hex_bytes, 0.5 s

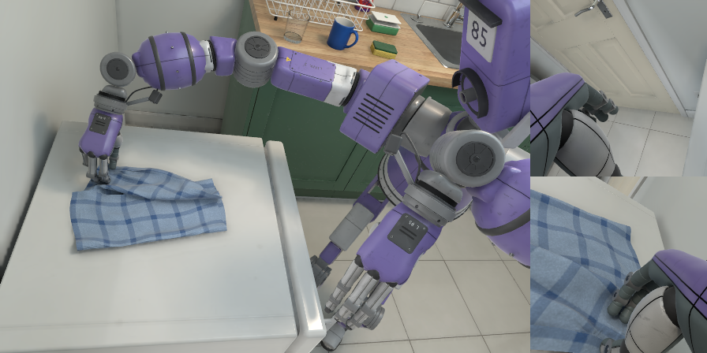R -209 645 563, 0 100 -2, -18 -2 -98, 25, tips 16 26 123, 23 66 125, 6 66 125, -10 41 62. L 235 441 251, 0 100 0, 61 0 79, 96, tips 15 12 123, 21 -106 124, 4 -106 125, -13 -107 122. Camera 1510, 17 71 69, 97 -23 0

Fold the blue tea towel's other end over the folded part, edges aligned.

805843806800800800AEF7F980A80780082B7FD80082A8008007F2828800800800800800800000800800800800800800800800800800800800
